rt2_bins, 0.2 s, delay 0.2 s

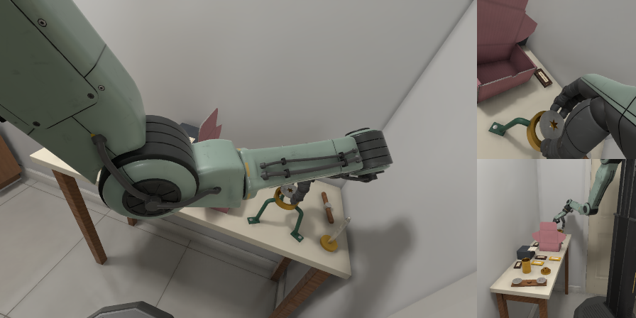R 256 -536 140, 0 0 -100, 99 -14 0, 50, tips 20 21 149, 31 91 150, 8 90 150, -14 51 67. Base. Camera -107 -226 555, 74 -27 -62, -20 -96 18

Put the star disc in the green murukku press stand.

0 128 128 124 128 128 128 176 128 127 128 128 129 128 128 128 128 128 128 128 128 128 128
